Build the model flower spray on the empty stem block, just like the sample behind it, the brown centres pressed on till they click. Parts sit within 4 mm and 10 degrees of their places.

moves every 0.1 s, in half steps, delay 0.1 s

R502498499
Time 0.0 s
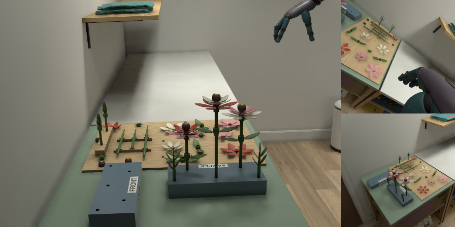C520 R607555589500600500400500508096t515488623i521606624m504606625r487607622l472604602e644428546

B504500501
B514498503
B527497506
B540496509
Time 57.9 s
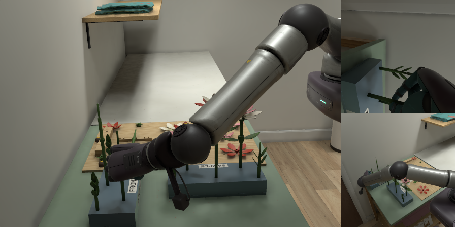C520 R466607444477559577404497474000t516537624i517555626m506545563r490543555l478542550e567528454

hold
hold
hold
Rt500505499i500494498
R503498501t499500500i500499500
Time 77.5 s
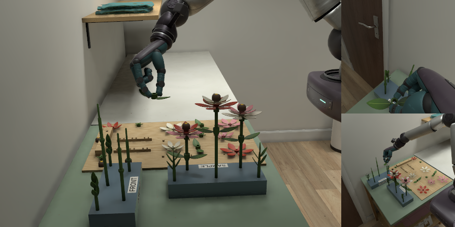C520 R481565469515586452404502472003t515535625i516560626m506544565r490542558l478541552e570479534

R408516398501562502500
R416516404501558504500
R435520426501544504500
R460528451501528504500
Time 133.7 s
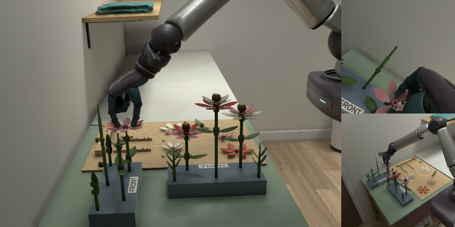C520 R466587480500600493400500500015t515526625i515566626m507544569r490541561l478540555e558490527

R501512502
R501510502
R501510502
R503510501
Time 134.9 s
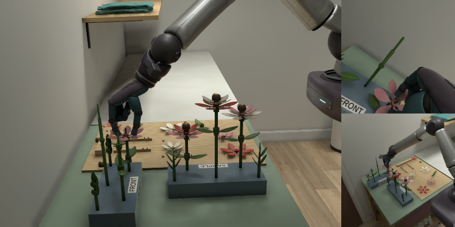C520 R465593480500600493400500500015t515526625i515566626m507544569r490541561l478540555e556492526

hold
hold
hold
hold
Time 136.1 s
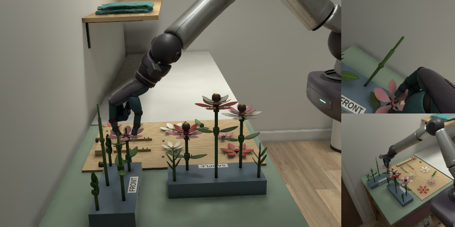C520 R465593481500600493400500500015t515526625i515566626m507544569r490541561l478540555e556492526

hold
Rt500508498i501493498
Rt501500499i501501499m500500502r500500502l500500501
Rt500491499i500510499l500500502
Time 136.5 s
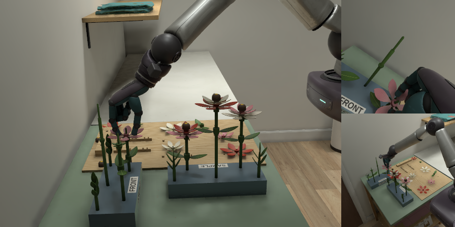C520 R465593481500600493400500500015t515526625i515567626m507544569r490541561l478540555e556492526

Rt500487499i500514499l500500503
Rt500486500i500515500m499500502r499500502l500500502
Rt500489500i500510500m499500504l500500502
Rt500496500i500503500r500500502
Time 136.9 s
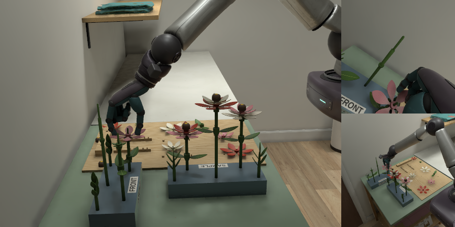C520 R465593481500600493400500500034t515513624i515581625m506544571r490541563l478540558e556492526

Rt500501500i500499500m500500502r500500502
R501492502l501499501
R501480502r500499501
R500460506r500499501
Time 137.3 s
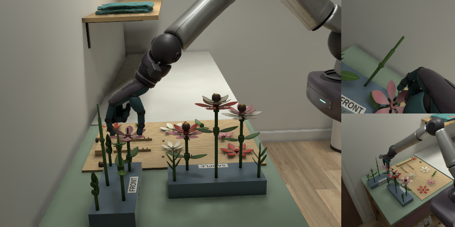C520 R465592481500600493400500500035t515513624i515581625m506544574r490541565l479539559e556491526

R498436518498502501500
R492420546498506501500e526480546
R482414586498512501500e530482561
R474428621498516501500e527492571
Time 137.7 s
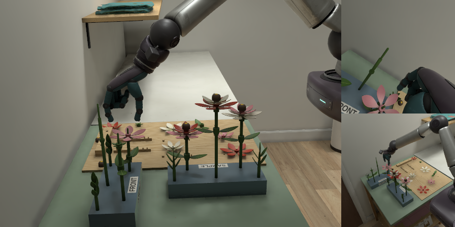C520 R464580487499600492400499503035t515513624i515581625m506544574r490540566l479539560e560488532

R468452645496518501500
R464486653496520500500
R463518655496522500500
R465544650496520500500
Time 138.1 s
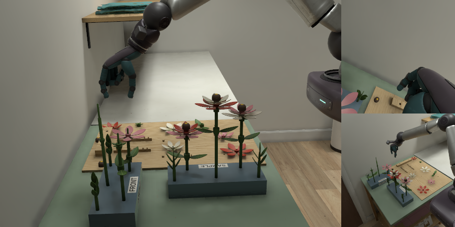C520 R457576512498599490401499515035t515513624i515581625m506544574r490540566l479539560e563489544

R466562648496520501500e482552558
R469574642496520501500e477562558
R468580641496520501500e476570554
R468582636496518501500e474576550
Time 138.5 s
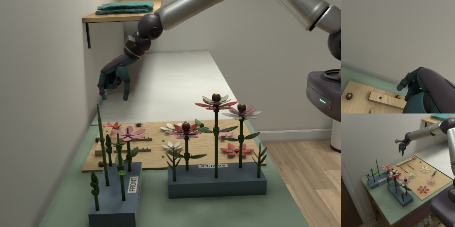C520 R451588537496599488404500527035t515513624i515581625m506544574r490540566l479539560e559499554

R468584636497518503500e476584550
R468584636499518503500e476594550
R470584635498520501500
R470582634498520501500
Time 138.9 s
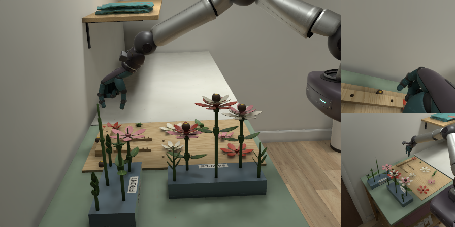C520 R445602561494599486407500537035t515513624i515581625m506544574r490540566l479539560e555515563

R472580628496518501500
R476572610499516503500
R484564577499510503500
R492546541501506502500
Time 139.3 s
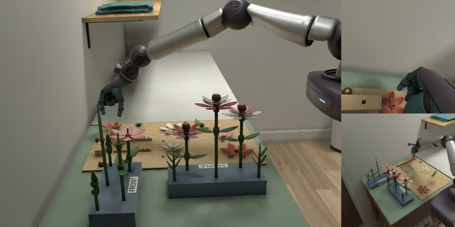C520 R440616581493599485411500546035t515513624i515581625m506544574r490540566l479539560e552533567

R498526516
hold
hold
hold
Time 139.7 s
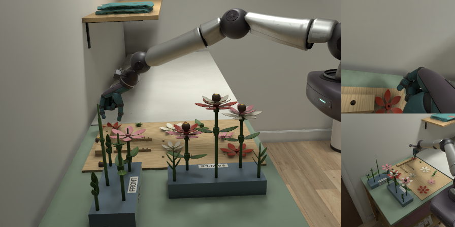C520 R439619583492599486412500547035t515513624i515581625m506544574r490540566l479539560e551537567

hold
hold
hold
R501496497
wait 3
R504508499t500504500i500496500
R503518497t501507499i501492499m500500499r500500499
R503526497t500503500i500496500m500500501r500500501
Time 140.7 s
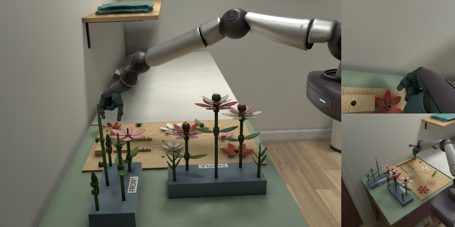C520 R439620583492599486412500547032t515514624i515579625m506544574r490540566l479539560e551538567

R501528497t501510499i501491499m500500499r500500499l500500499
R502526499t500499500i500502500m500500501r500500501l500499500
R502524499l501500500
R502516499t499495501l500500501
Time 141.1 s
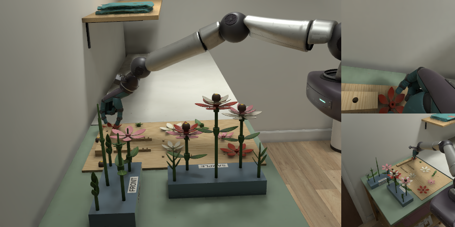C520 R439625582492599485412500547023t516520624i516574625m506543574r490540566l479539559e550541566

hold
hold
hold
Rt500508500i499495501
Rt500514500i499489501
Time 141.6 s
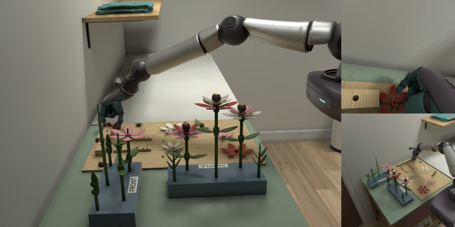C520 R439627582492599486412500547029t515516625i516577625m506544575r490540567l478539560e550542566

Rt500514500i500489500
Rt500508500i500489500
R504500499t501505499i501493499m500500498r500500498l501500498
Rm500500497r500500497l501500497
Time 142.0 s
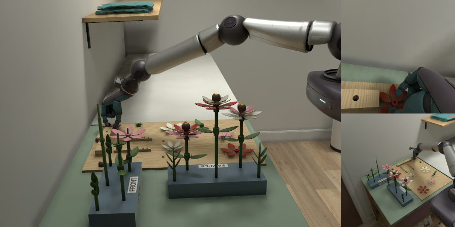C520 R439626582492599486412500547012t515528625i515567626m506543575r490540567l478539560e550542566

R504496499i501495498m500500497
R502482499m500500497r500500497l500500498
R501464497
R505436485m500500497r500501498l500501498e507454506
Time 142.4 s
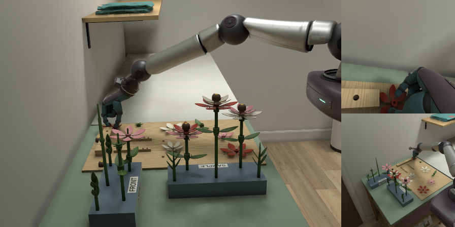C520 R439625582492599486411500547013t515527625i515567626m506544571r490540563l479539557e550540566

R511416466
R520398439500502500500
R526392417
R532394400500504500500
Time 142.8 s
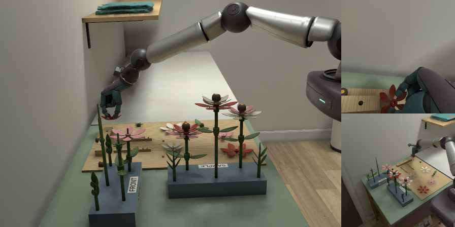C520 R441611576492599486412500547013t515527625i515567626m506544569r490541562l479540555e553523565

R537402390
R539416378e520394439
R541428371499502498500e519406433
R540442365499504498500e516418425
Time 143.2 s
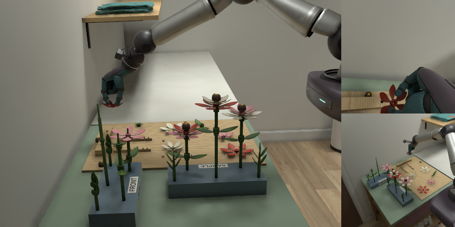C520 R447595557491599486413499549013t515527625i515567626m506544568r490541562l479540555e557503554

R542452362e515426417
R545462359500504500500e514436413
R545468359500504500500
R546472356
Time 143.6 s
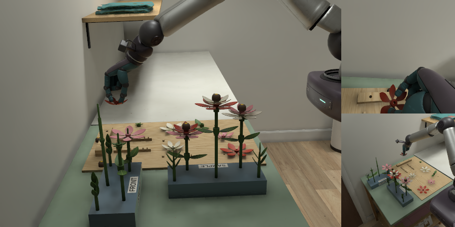C520 R454587533491599486414499551013t515527625i515567626m506544568r490541562l479540555e560490539

R546474356499504498500
R546476356
R545476359500504500500e513476427
R542476364500504500500
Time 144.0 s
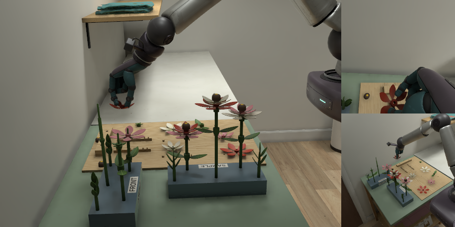C520 R462583508491599486415500553013t515527625i515567626m506544568r490541562l479540555e563484525

R538480376
R530498409
R519514443
R510518477
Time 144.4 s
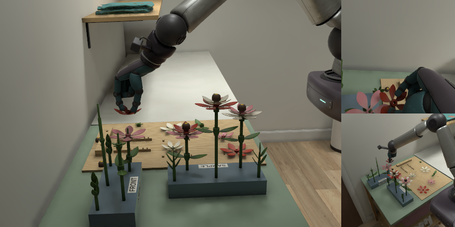C520 R468581488491599486416500554013t515527625i515567626m506544568r490541562l479540555e564482516

hold
hold
hold
hold
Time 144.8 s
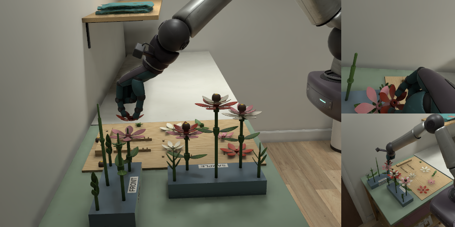C520 R469583486491599486416500554013t515527625i515567626m506544568r490541562l479540555e564483515

hold
R501498502
R501498504
hold
hold
R501498504
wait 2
R502500499
R500500496
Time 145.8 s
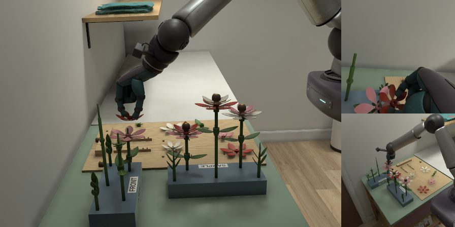C520 R468583486491599486416500554013t515527625i515567626m506544568r490541562l479540555e564483515

R499502492500502500500
R498502490
R498502490
R498502490
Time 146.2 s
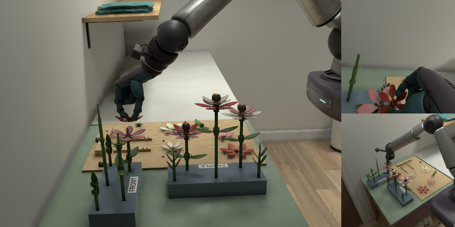C520 R468583484491599486416500555013t515527625i515567626m506544568r490541562l479540555e563484514

R498502490
R498502490499502498500
R499502492
R499504492
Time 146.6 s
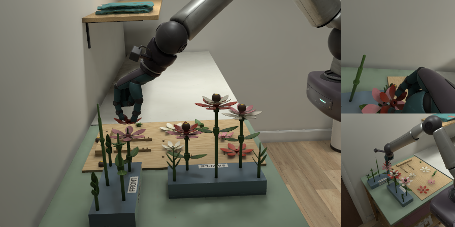C520 R467584482492599486417501555013t515527625i515567626m506544568r490541562l479540555e562485513

R500506494
R500508496
R502510499
R501510502
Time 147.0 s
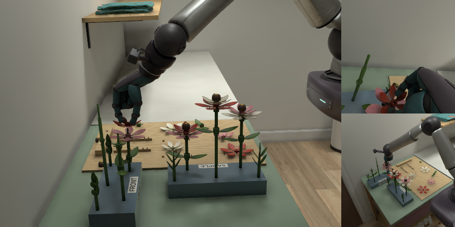C520 R467585481492599486417501555013t515527625i515567626m506544568r490541562l479540555e561486512

R501512502
R501510502
R501510502
R500510504
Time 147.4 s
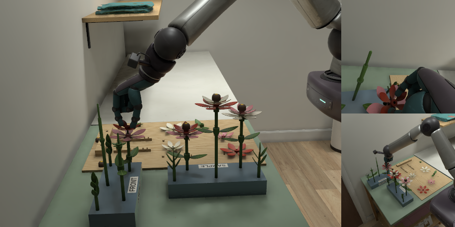C520 R467588481492599486417501555013t515527625i515567626m506544568r490541562l479540555e560487511

R498512505
R495510504
R497508503
hold
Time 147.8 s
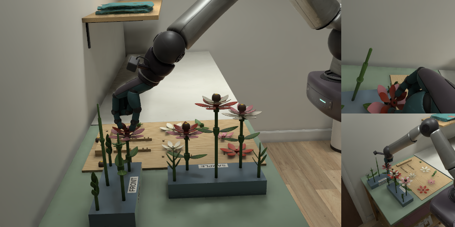C520 R466590481492599486417501555013t515527625i515567626m506544568r490541562l479540555e559488511

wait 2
Rr500500499
Rt500501499i500499499m500500501r499500500l500500501
Rt500493500i500506500m500499503r500500502l500499502
Rt500488500i500511500m500500505r500499503l501498503
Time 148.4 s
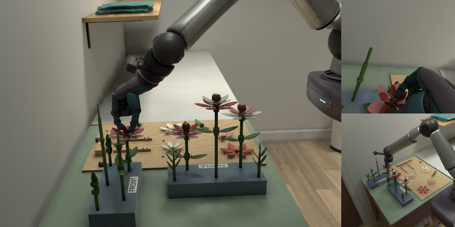C520 R466590481492599486417501555013t515527625i515567625m506544569r490541561l478540556e559488511

Rt500488500i500512500m500500505r500499503l501499503
Ri500510500r500500502l500500502
Ri500504500r500500502
Ri499500500
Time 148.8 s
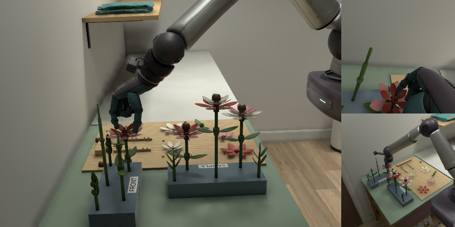C520 R466590481492599486417501555031t515515625i515580625m506543574r490540565l479539559e559488511

Ri500498500r500500501
R503488503
R503474507e506492515
R504450516500494500500e517480528
R504434526503484501500e524472540
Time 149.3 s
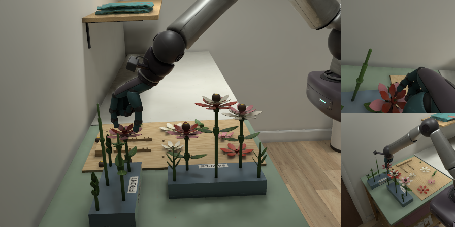C520 R466588482492599486417501555032t515515624i515579625m506543574r490540566l478539559e560487513

R499434541506466500500
R494448556509450501500
R490478568510440498500
R488510571510436498500
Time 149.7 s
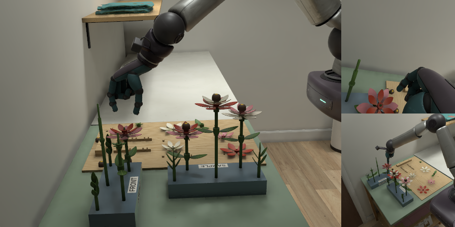C520 R465578489495599489407499537032t515515624i515579625m506543574r490540566l478539559e564483524

R488554569511434500500
R487594567511436500500
R489624560511440500500e452592600
R491638555509448501500e451610596
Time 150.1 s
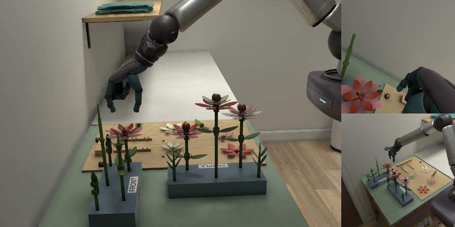C520 R463588501499600494400499499032t515515624i515579625m506543574r490540566l478539559e559492541

R493640548507452502500e455620590
R495632543506458500500e463622578
R497608531504470500500e473602557
R499580520504482500500e481576533
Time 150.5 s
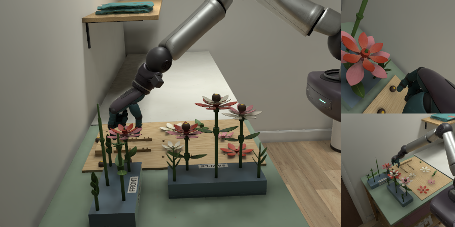C520 R461612509500600499404500471032t515515624i515579625m506543574r490540566l478539559e552512555

R501544508e488542513
Re494518502
R503504501
hold
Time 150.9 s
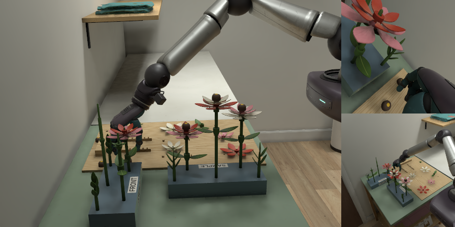C520 R461620511500600500406500466032t515515624i515579625m506543574r490540566l478539559e551517556

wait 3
R502498499
hold
R501498497
hold
R502498499
hold
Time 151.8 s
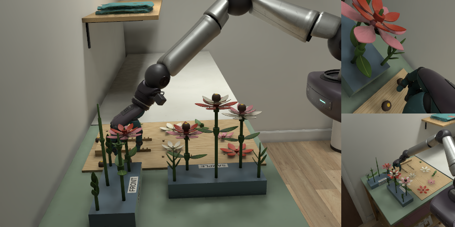C520 R461620510500600500406500466032t515515624i515579625m506543574r490540566l478539559e550517556

hold
R502508499t500510500i500490500
R502516499t500509499i500492499m500500499r500500499
R502524499t500504500i500497500m500501500r500501500
R502522499t500503500i500497500m500501500
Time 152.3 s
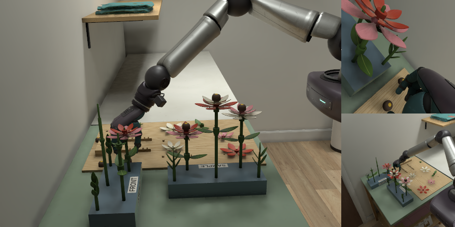C520 R461622510500600500406500466020t515522624i515571625m506543574r490540566l478539559e550518555

R502520499t501508499i501491499m500500499r500500499
R503518501t502522494i503477494m500500497r500500497l501501498
R503518501t500504499i500497499m500499500r500499500l501500500
R503516501t499494502i498507502r500500501
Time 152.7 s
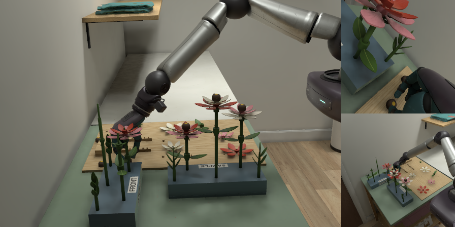C520 R461626510500600500406500466000t516536621i517556622m506544572r490540564l479540558e549520555

Ri497514504m500500502
Rt499491502i499507502l500500501
Rt500498500i500501500
hold
hold
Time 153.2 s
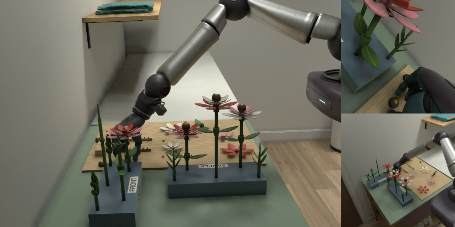C520 R461627510500600500406500466017t515525624i515568625m506544574r490540566l479539560e548521554

Rt500507500i500494500
Rt500503500i500496500
Rt500506499i500494499m500500498r500500499l500500499
Rt500504500i500495500m499500500r500500501l500499500
Rm500500501l500499500
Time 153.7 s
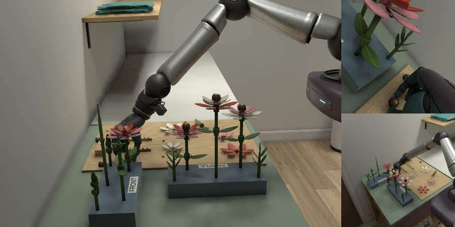C520 R461627510500600500406500466009t515530624i515563625m506544573r490540565l479539559e548521554

Rt500499500i500500499m500500501
Rt501504498i501496498m500500499r500500498l500501499
Rt501506498i501495498m500500497r500500497l501500497
Rl501501497
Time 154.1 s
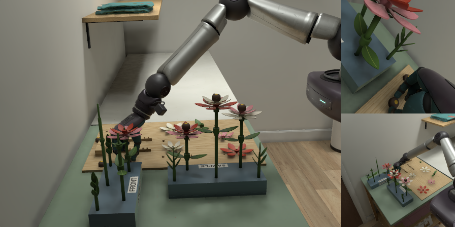C520 R461627510500600500406500466008t515530624i516562625m506544574r490540566l478539559e548521554

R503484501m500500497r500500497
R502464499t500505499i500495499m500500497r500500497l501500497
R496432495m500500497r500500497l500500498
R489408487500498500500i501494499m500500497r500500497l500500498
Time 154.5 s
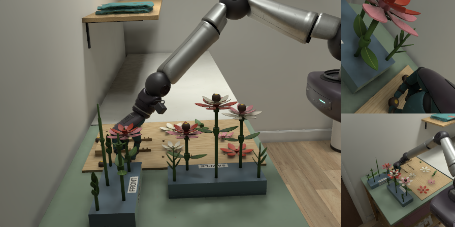C520 R461624510500600500406500466007t515531624i515562625m506544570r490540562l479539555e549518555

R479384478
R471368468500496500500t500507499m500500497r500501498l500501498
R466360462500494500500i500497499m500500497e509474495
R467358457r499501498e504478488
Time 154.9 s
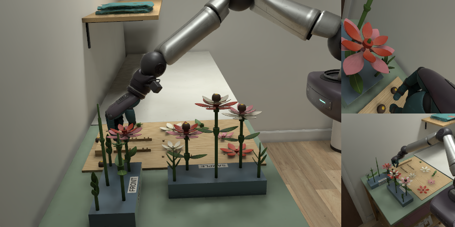C520 R457604506500600500406500465000t515536623i517556624m506544567r490541559l479540553e552511555

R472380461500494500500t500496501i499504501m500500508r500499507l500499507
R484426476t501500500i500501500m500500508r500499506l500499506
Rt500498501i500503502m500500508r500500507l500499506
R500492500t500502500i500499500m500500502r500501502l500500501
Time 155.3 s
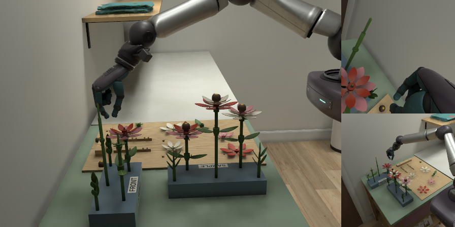C520 R452586500500600500408500462000t516536623i516557624m507544572r490540564l479539558e552509553

Rt500505499i500497499m500500497r500501498l501501498
R503498501t500501501i500499501m500500501r500500501l501500500
R506514504t499498501i499502501
R508538510500502500500t499492501i499508501m500500502r500500502l500500502
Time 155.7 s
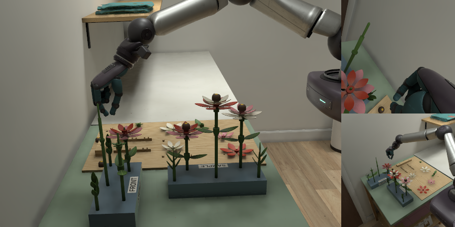C520 R452586500500600500408500462000t516538624i516557625m507543573r490541565l479539558e553509553

R513574518t500489500i499510500l500500501
R519604527500504500500t500490500i499510500
R524624536500506500500e489540515
R527628537500506500500
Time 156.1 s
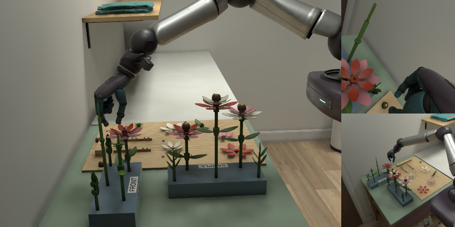C520 R454599504500600500407500463014t515527624i515567625m507544574r490541566l479539560e551513554

R522612530
R516588520
R510554509
R506526504
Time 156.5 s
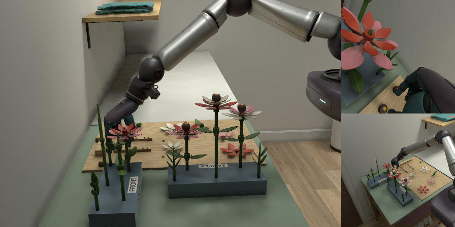C520 R458618508500600500406500465016t515525624i515568625m507544574r490541566l479539560e549519555

hold
hold
hold
R501514502
R501530502499502503500
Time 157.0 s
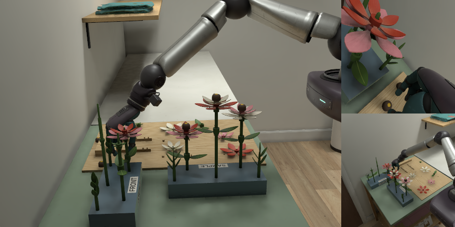C520 R458620509500600500406500465016t515525624i515568625m507544574r490541566l479539560e549520555

R501540502
R502538499
R502524499500500500500
hold
